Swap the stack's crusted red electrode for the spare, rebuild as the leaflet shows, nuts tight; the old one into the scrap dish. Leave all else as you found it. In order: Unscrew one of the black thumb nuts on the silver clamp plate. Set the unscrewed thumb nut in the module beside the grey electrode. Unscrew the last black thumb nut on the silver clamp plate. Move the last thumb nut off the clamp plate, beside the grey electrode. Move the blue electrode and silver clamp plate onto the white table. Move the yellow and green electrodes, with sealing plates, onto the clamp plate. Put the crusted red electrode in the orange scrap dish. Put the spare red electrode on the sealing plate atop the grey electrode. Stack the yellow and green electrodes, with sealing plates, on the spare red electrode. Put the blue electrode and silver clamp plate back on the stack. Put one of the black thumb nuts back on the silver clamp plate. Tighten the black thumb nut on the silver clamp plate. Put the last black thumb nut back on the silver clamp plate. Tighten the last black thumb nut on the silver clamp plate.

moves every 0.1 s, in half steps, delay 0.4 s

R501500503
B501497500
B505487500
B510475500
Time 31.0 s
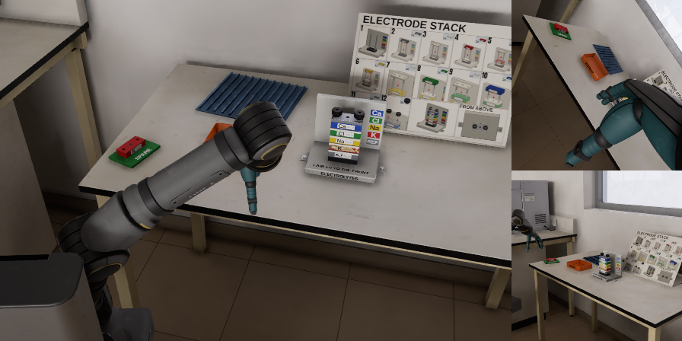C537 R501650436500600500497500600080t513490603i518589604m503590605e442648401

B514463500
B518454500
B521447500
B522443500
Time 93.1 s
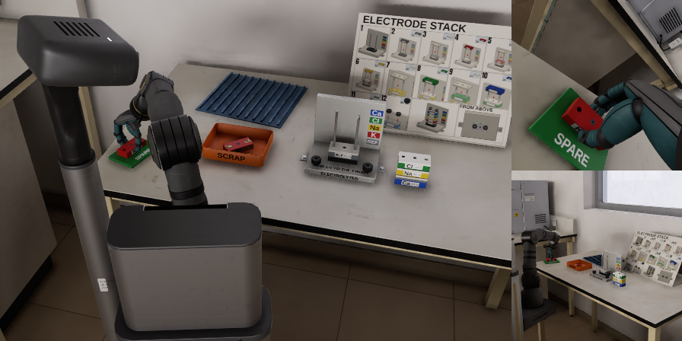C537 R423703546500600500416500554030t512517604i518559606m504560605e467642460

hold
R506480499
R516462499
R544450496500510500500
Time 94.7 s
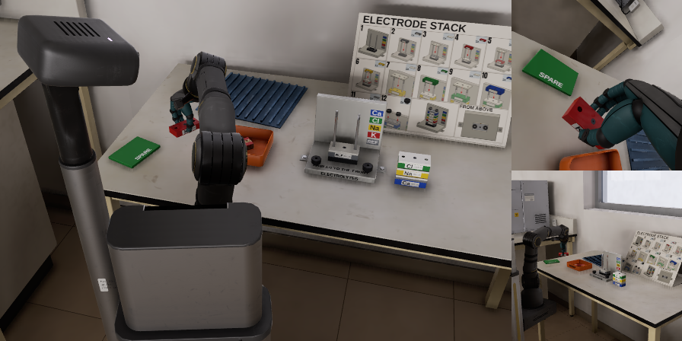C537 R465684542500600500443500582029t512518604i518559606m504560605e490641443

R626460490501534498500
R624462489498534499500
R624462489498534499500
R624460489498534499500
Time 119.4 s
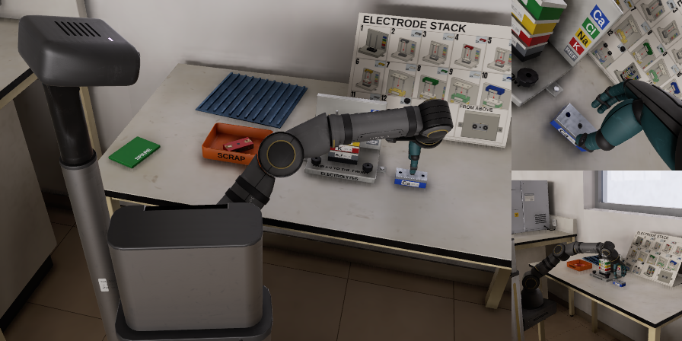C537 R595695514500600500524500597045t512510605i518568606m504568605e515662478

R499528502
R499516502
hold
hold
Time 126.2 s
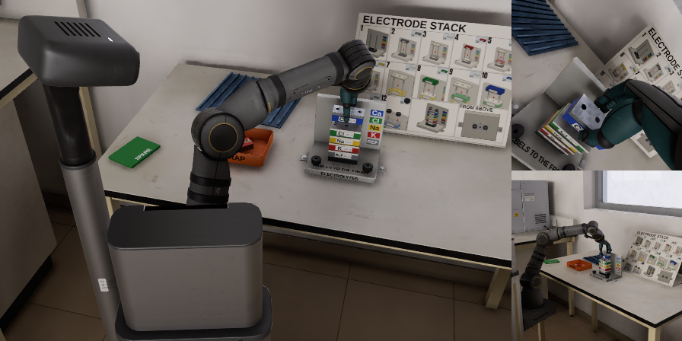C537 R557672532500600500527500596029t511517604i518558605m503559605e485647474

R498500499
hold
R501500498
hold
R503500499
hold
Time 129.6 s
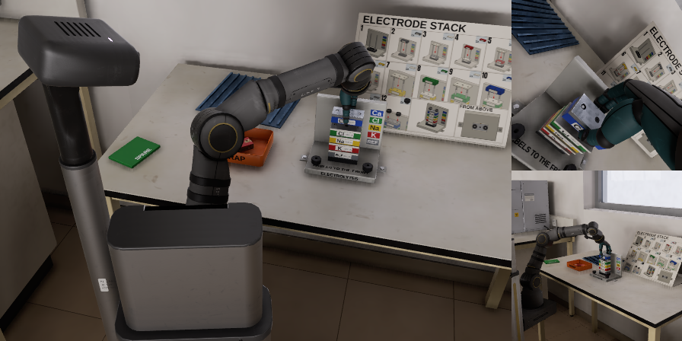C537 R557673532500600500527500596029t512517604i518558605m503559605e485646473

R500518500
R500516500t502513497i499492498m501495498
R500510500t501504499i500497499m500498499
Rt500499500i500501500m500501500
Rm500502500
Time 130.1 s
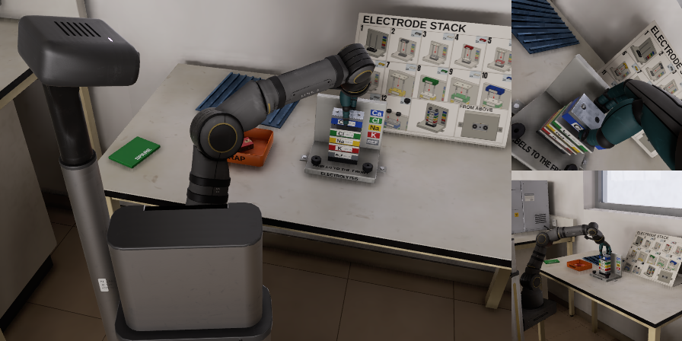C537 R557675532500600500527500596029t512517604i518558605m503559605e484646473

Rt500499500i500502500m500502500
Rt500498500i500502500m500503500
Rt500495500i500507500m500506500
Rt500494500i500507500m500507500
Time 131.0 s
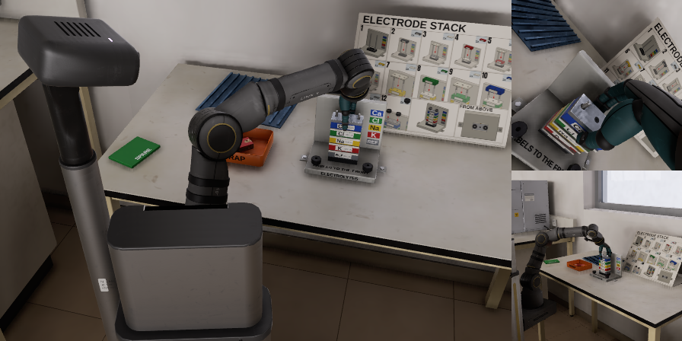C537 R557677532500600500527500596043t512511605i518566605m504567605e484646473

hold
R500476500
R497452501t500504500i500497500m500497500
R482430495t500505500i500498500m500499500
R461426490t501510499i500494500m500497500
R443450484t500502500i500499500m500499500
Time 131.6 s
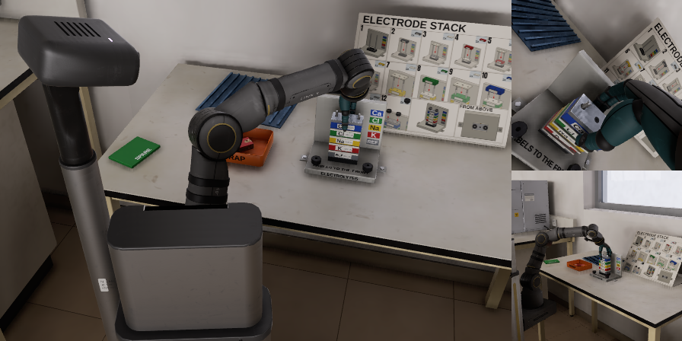C537 R557676532500600500527500596045t512510604i518568605m504568605e484646473

R435482482t500499500m500498500e477470404
R433512480499500502500i500501500m500499500e513472355
R445544484
R462580491
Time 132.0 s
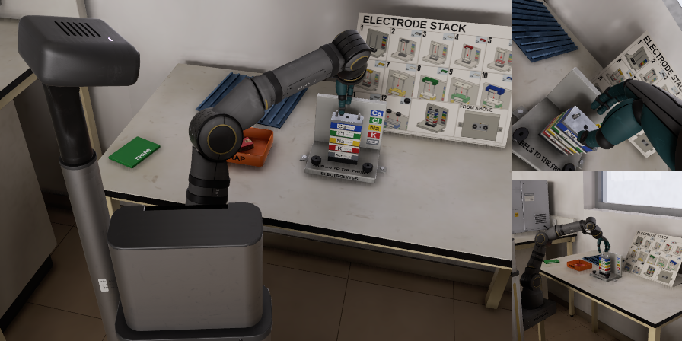C537 R551664531501600500527500596034t513517604i518564605m504566605e483644469

R476606496
R487616498
R494604501
R499584502
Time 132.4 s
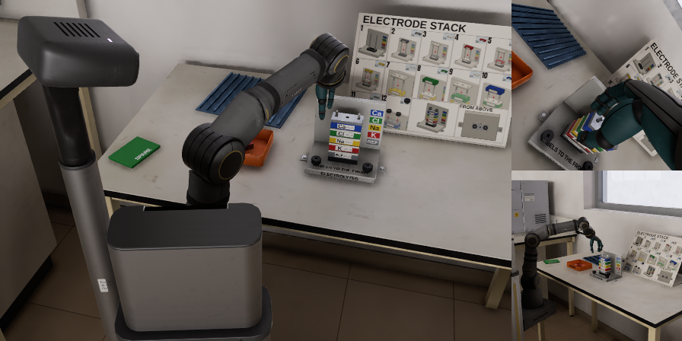C537 R541671528499600500527500596038t513514604i518565605m504565605e488641444

R500554500
hold
hold
hold
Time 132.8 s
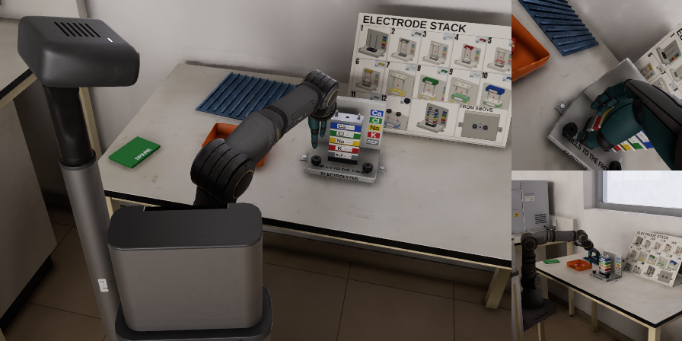C537 R539689527500600500527500596038t513514604i518565605m504565605e489642438

R502502501
R502514501
R501524503
R499530502
R499528502
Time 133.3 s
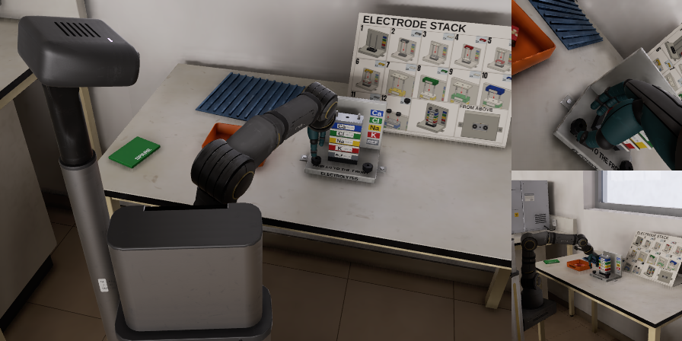C537 R539693527500600500527500596038t513514604i518565605m504565605e489642438

R500526500
R502524501
hold
R502508501
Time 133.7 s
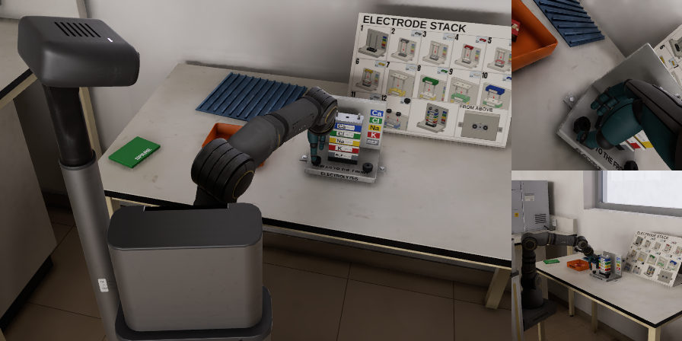C537 R539697527500600500527500596038t513514604i518565605m504565605e489642439

hold
Rt500503500i500497500m500497500
Rt500505500i500495500m500495500
Ri500495500
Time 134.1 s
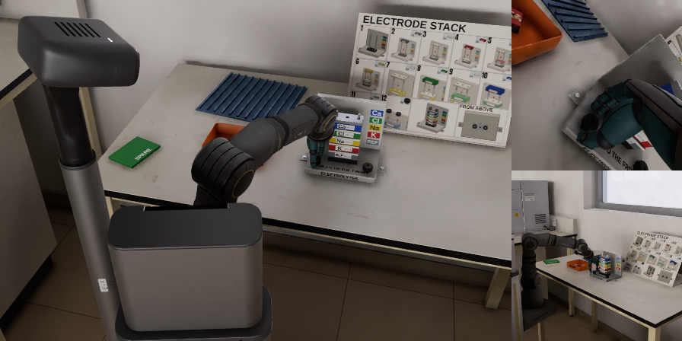C537 R539701527500600500527500596038t513514604i518565605m504565605e490642439

Rt500504500i500495500m500495500
Rt500504500i500495500m500495500
Rt500504500i500495500m500495500
Rt500504500i500494500m500495500
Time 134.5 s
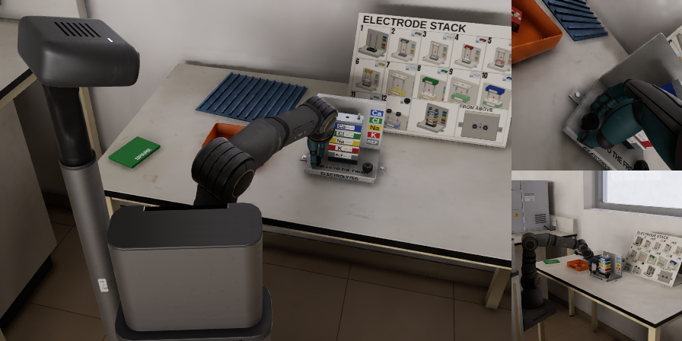C537 R540701527500600500527500596032t513517604i518561605m504561605e490642439

Rt500504500i500494500m500495500
Rt500499500i500498500m500497500
Rt500505499i500497499m500499500
Rt501511497i499494498m500499499
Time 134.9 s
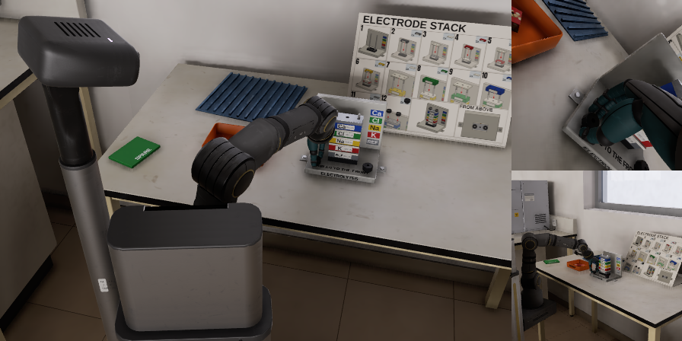C537 R540701527500600500527500596022t513521605i518556606m504556605e490642439

Rt501516496i499492497m500497498
Rt501514496
Rt501514496i500491497m500495498
hold
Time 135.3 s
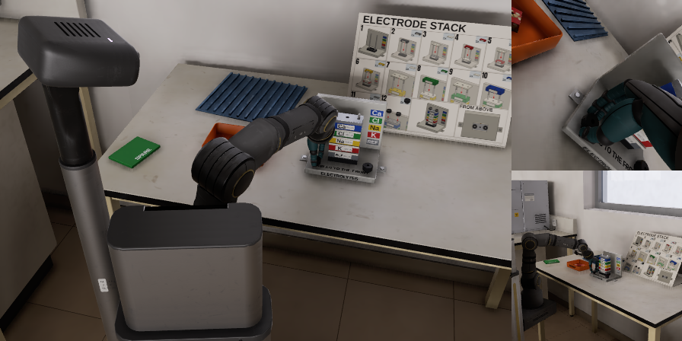C537 R540701527500600500527500596020t513521605i518553606m504554606e490642439

hold
R499478502
R499454502
R500424500
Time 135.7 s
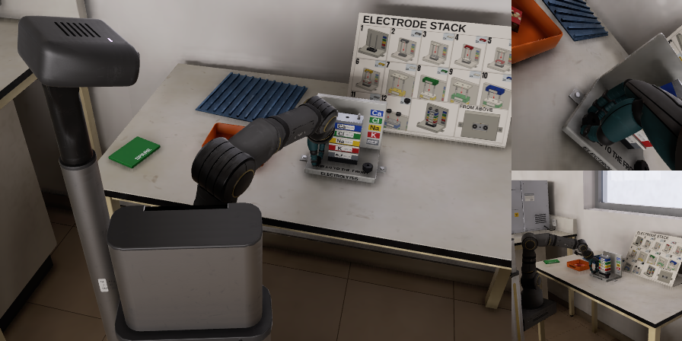C537 R540701527500600500527500596017t513523604i518553605m503554605e490642439

R500404500
R501388503
R501380503e499498516
R504380505
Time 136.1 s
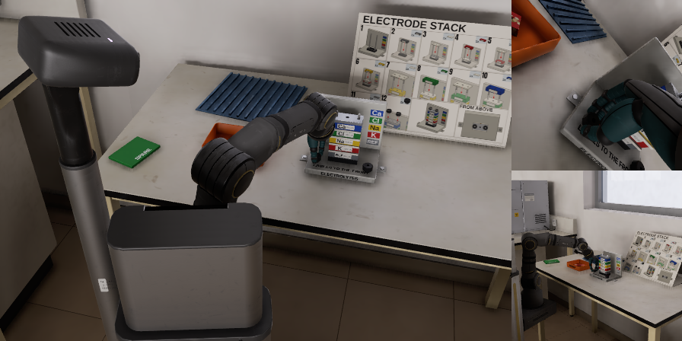C537 R539696527500600500527500596017t513523604i519553605m503554605e489642438

R513388506
R526420515e447496619
R538454526e444510651
R549482534e473524647
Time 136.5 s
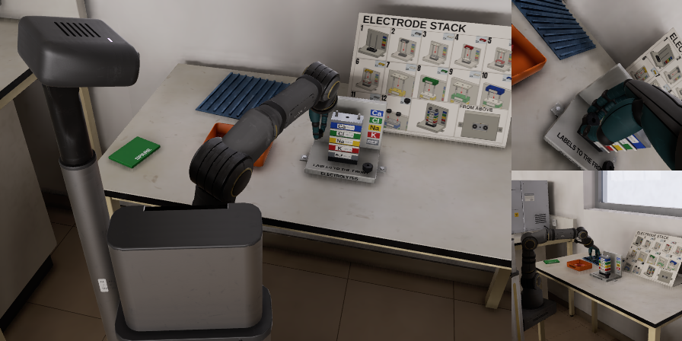C537 R540676527500600500527500596017t513523604i519553605m503554605e489642441

R549508531e508526598
R540526523
R524528512
hold
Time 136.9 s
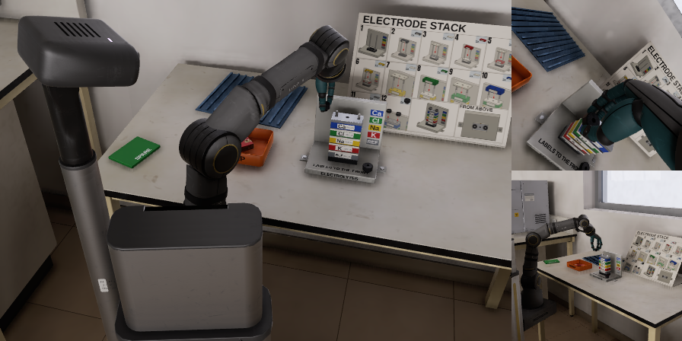C537 R544662530500600500527500596017t513523604i519553605m503554605e481643464

R504506501501500498500
R502500501
hold
hold
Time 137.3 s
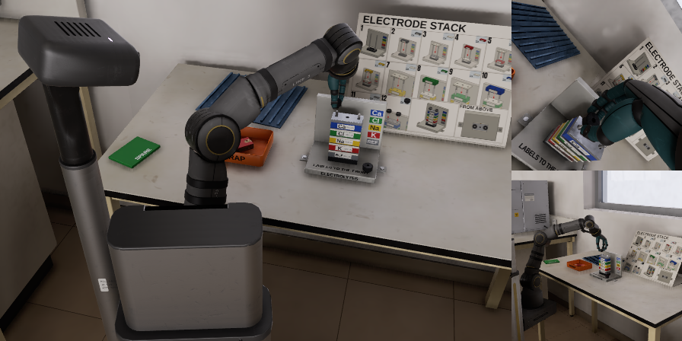C537 R550665534500600499526501596017t513523604i519553605m503554605e483645470

R502504501
R502508501
R500512500
R500512500
R500512500
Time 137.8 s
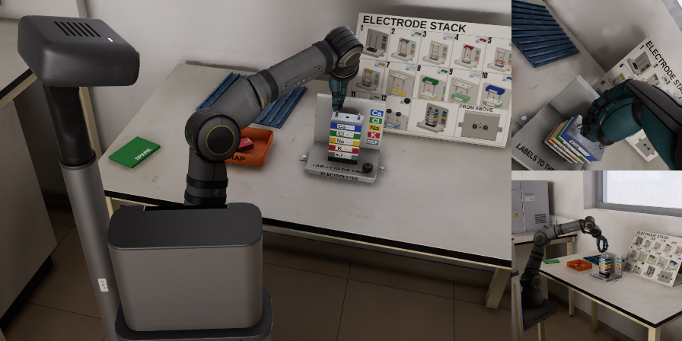C537 R550666534500600500526500596017t513523604i519553605m503554605e483645470

R500514500
R500510500
R502506501
hold
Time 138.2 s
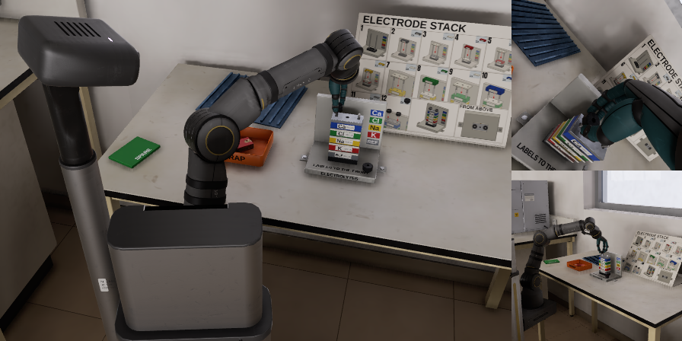C537 R550668534500600500526500596017t513523604i519553605m503554605e482644469

hold
Rt501512497
Rt500506499i499496499m500498499
Rt500499500i500501500m500501500
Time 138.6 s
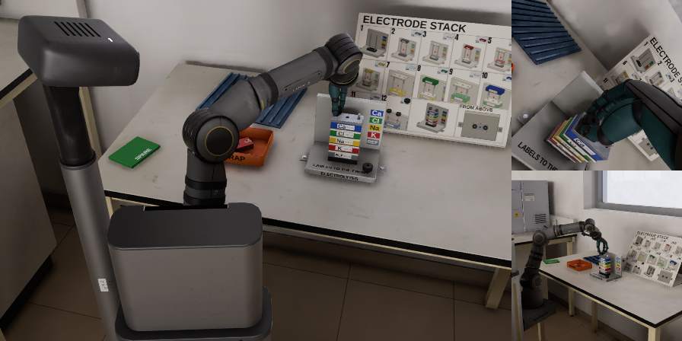C537 R551669534500600500526500596017t513523604i519553605m503554605e482644469

hold
Rt500499500i500502500m500502500
Rt500498500i500502500m500502500
Rm500502500
hold
Rt500500499i500502500m500501500
Rt500501500m500501500
hold
R511498498i499501500
R527498492
R536498501
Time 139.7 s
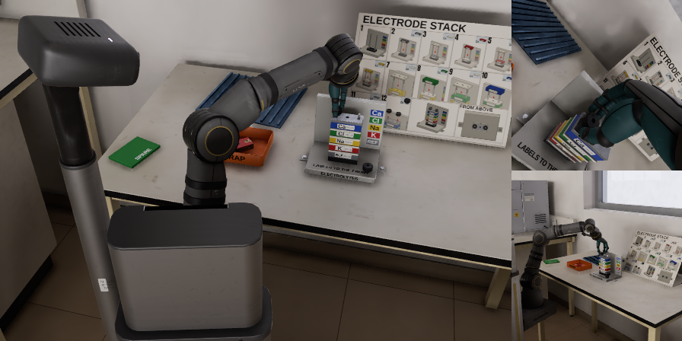C537 R551669534500600500526500596024t513520604i518557605m503557605e482644469

R532498517
R491498530
R437498534
R418496506
R429498473t509504500e468466402
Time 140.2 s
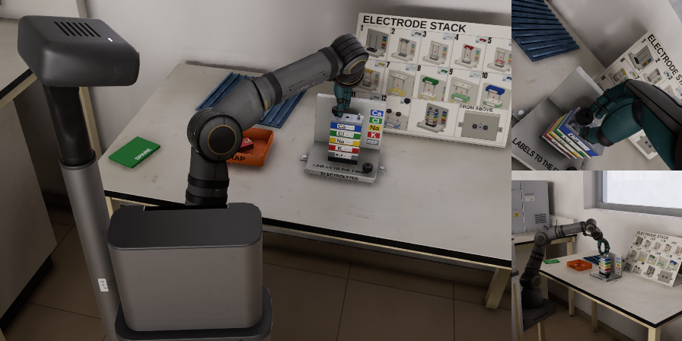C537 R555669533500600500526500596024t513521604i518558605m503558605e486646473

R487502452t510509500e489482442
R546504454t503503500e509504511
R577504473t500501500e528522565
R580504504
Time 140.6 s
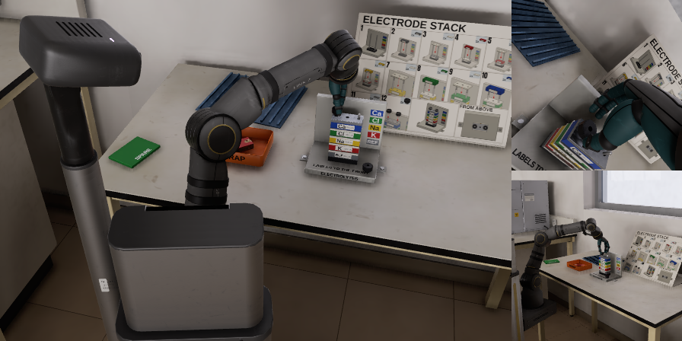C537 R546668536501600500526500597029t509516605i518558605m503558605e480643464

R549504534t499499500i499495499m500491498
R481504555i499493499m500497500
R428502545i500498500m500499500
R420498500m500501500
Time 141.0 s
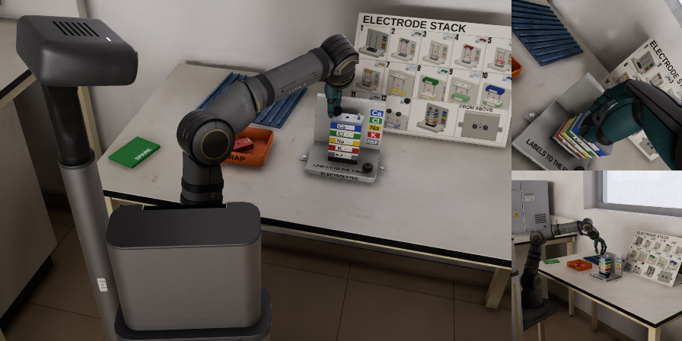C537 R552669531501600500526500597030t514521605i519565606m503562606e484645470

R441498466t509507500i500501500e471468409
R503502451e498484450
R549504461t501502500
R576504475
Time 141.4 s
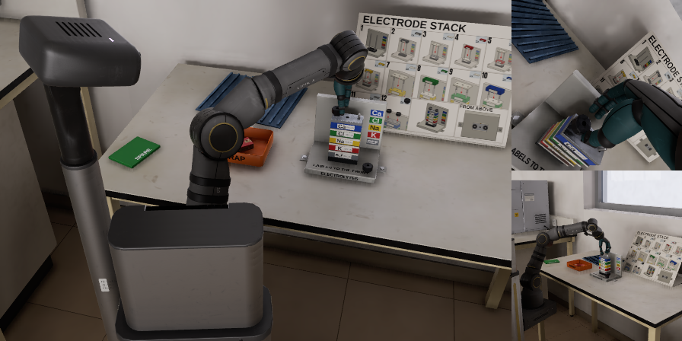C537 R549669537501600500526500596032t506513605i518557605m503557605e480644469

R574504503m499493499
R550504533m499490498
R487504554i499492499m500497500
R431502547i500498500
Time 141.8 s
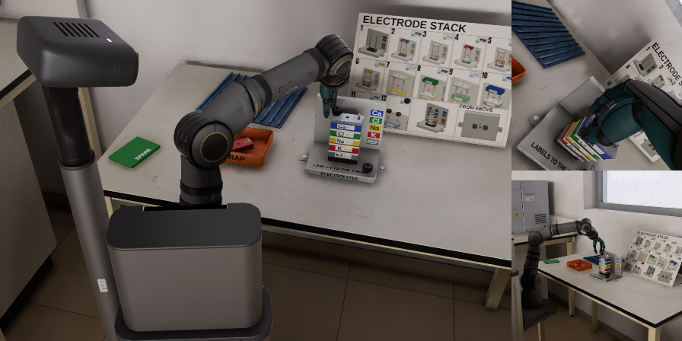C537 R548669531500600500525499597030t513521605i518559605m505567607e481643467

R419498505m500501500e450470436
R438498469t509506500e469468408
R499502453t505506499
R546504459t501502500
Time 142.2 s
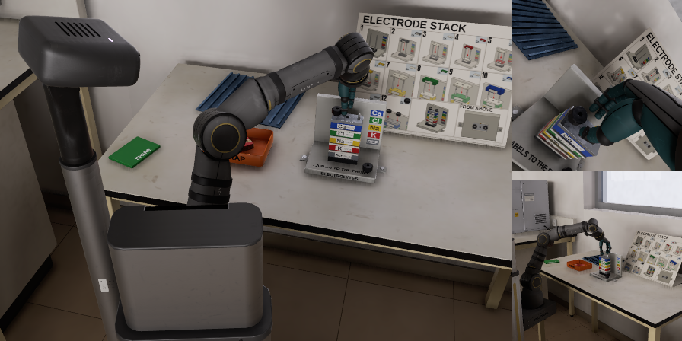C537 R554669536501600499527500596027t508518605i518558605m504557605e483646472

R574504474
R576504499
R554504530m499490498
R492502553i499492499m500497500
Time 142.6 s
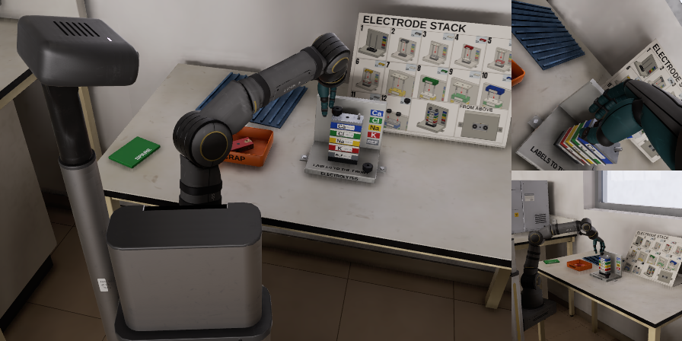C537 R545669532500600501526499597026t513521604i518558605m504561606e480642463

R434502549i500498499
R418498509m500501501e449472440
R433498470t509505500i500501500m500501500e467468407
R491502453t507507499
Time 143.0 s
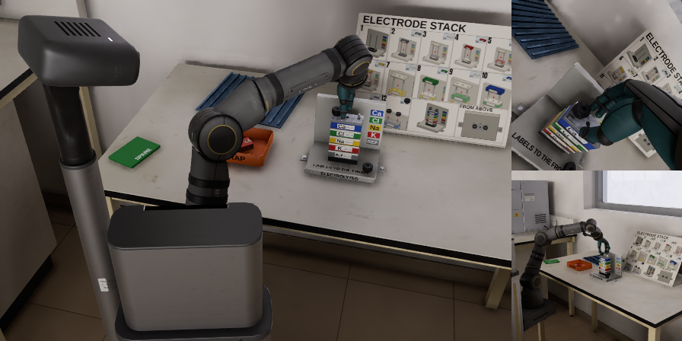C537 R556669533500600500526500597025t513521605i518559606m503557605e486647474

R542504456t502502499
R573504473
R578504496t499500500m499494499
R558504528m499489498
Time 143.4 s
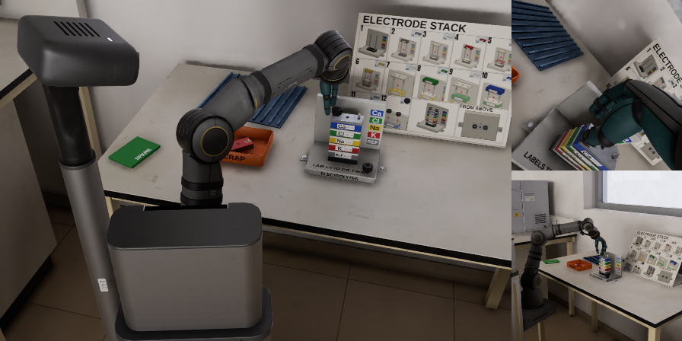C537 R544669534501600500526499596026t512519605i518558605m504558606e479642462

R501504552i498491499m499496499
R436502553i499497500m499500500
R418498513i500499500m500501500
R429498475t508504500i500501500e463466409
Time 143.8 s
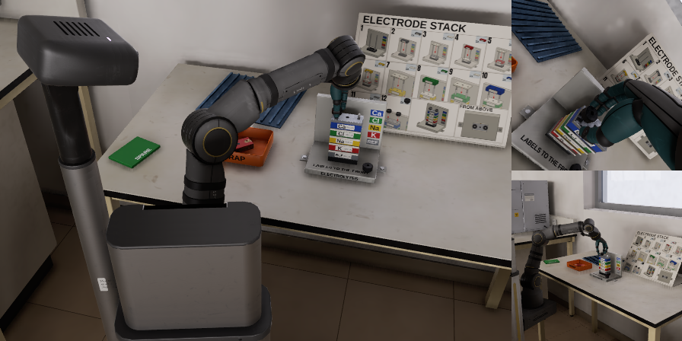C537 R555669531500600500526500597027t513521604i519562606m504559606e485646472

R483502454t508508500e491480433
R535504456t502502500
R568502469
R579502492t499500500
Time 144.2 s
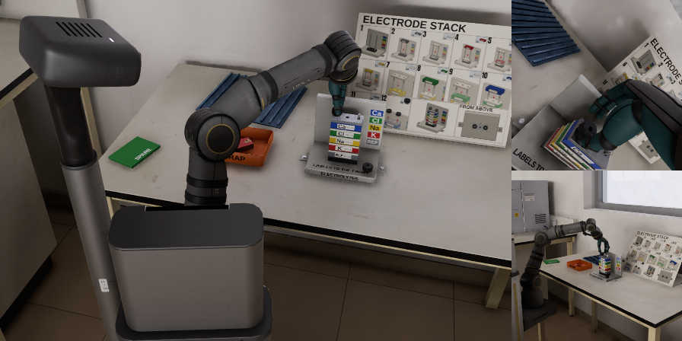C537 R546669536501600500526500597028t510517605i518557605m503558605e480643465

R564504523m499489498
R516504547i499491499m499495499
R448504554i500497500m500499500
R418500523i500499500
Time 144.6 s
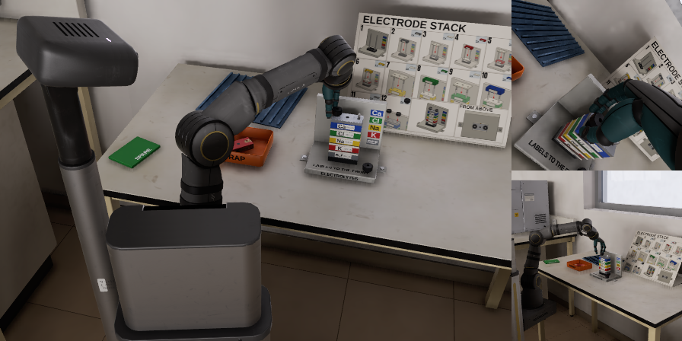C537 R550669531500600500525500597031t513521604i519564606m504565607e483644468

R424498479m500501500
R475502456t509509500
R536504452t503503500
R572502467t501501500
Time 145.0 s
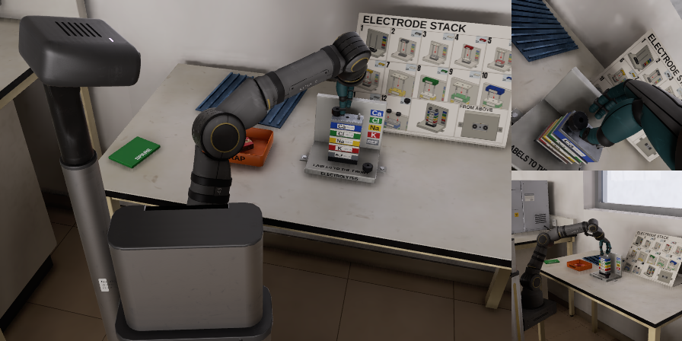C537 R552669536501600500527500596030t504514604i518558605m503557605e482645470

R579502494t499500500m499495499
R564504527m499489498
R534504543i499492499m500496499
R513504534m500499500
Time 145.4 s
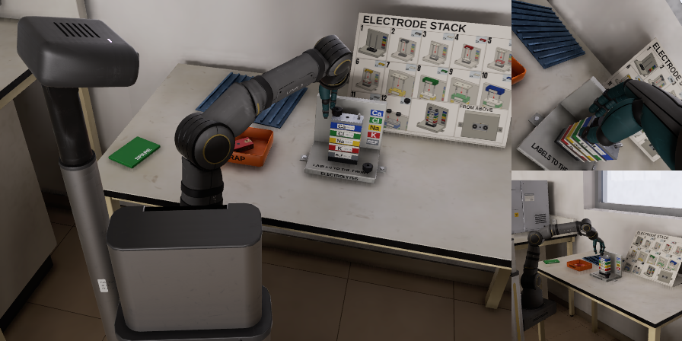C537 R547669531500600501525499597028t513521605i518558605m505566607e481643465

Ri500499500m500501500
hold
Ri500501500
R499500502
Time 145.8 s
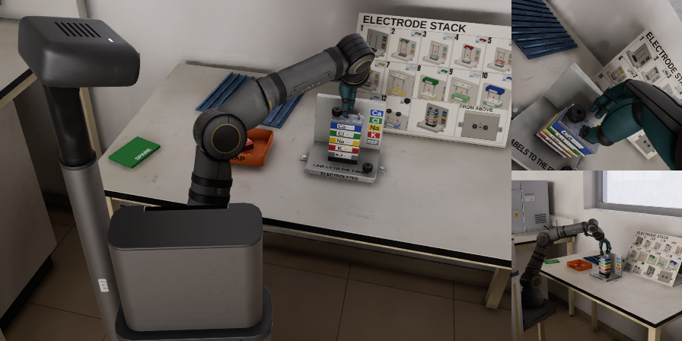C537 R557669535500600500526500597024t513521605i518558605m504557605e487648475

R469500510e474490492
R425500521e447478468
R413500503e442468436
R427498469t510502500e468464395
R483502454t512509500e496478424
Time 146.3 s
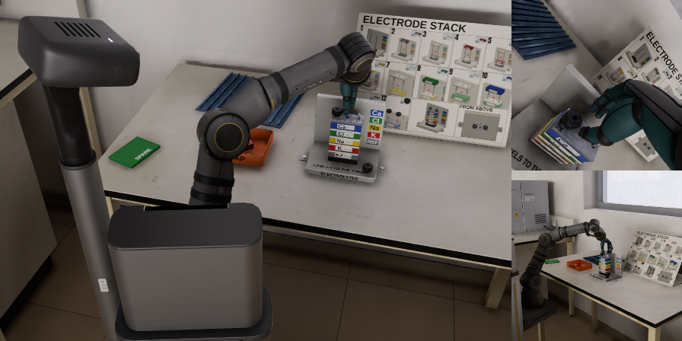C537 R557670536500600500526500596025t513521605i518558605m504558605e486648475

R538504456t503503500
R571504471t500501500
R578502493
R562502526m499489498
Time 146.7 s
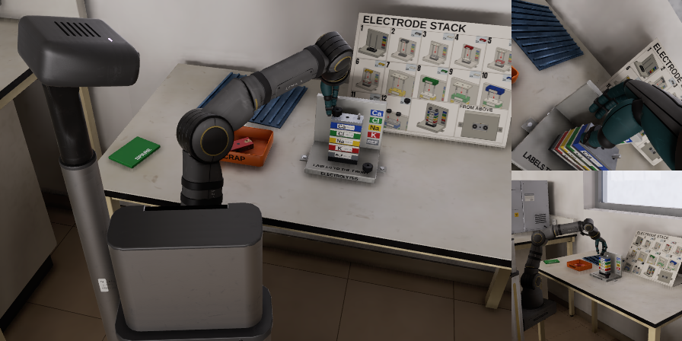C537 R544669534501600500526499596026t512519605i518558605m504558605e480642461

R506504551i498491499
R442504555i499497499m500499500
R417500518i500499500
R428496474t507504500
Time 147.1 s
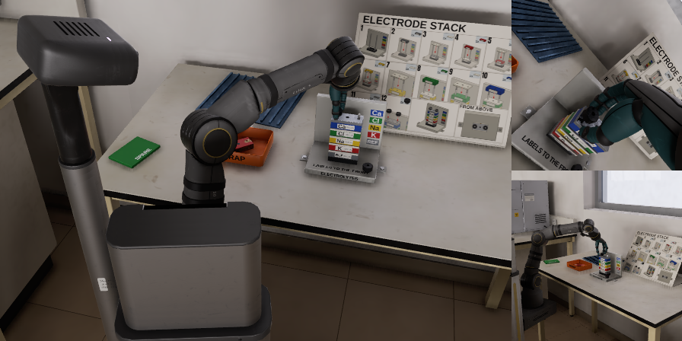C537 R554669531500600500526500597028t513521604i519563606m504560605e485646472

R481502453t508509499
R541504455t502503500
R574504471t500501500
R580504500
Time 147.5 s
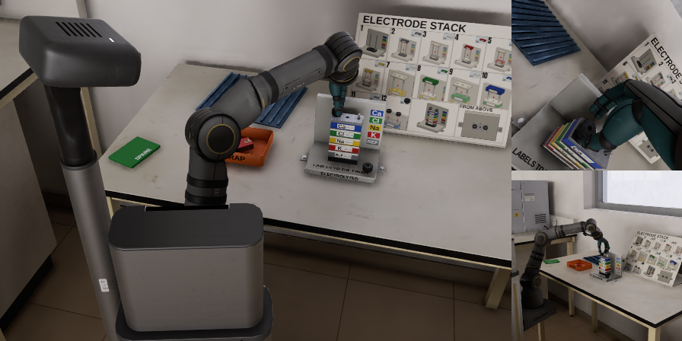C537 R546669536501600500526500596029t509516605i518558605m504557605e480643465

R559504531m499490498
R496504551i498492499m499496499
R434502549i499498499m500499500
R417498508m500501500e450472439
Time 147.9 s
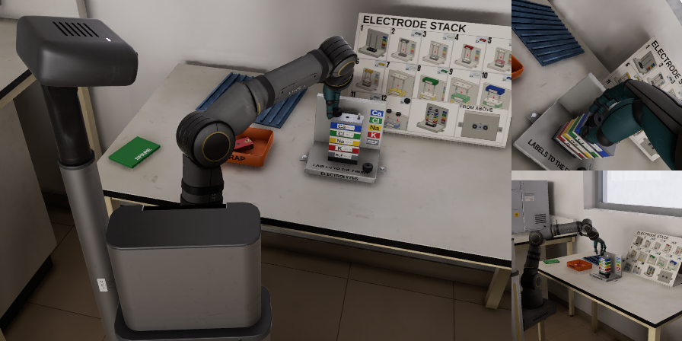C537 R551669531500600500525500597030t513521604i520565606m504564606e483644468

R433498470t509505500i500501500e473466399
R494502452t507507500
R550504457t502502500
R578504476
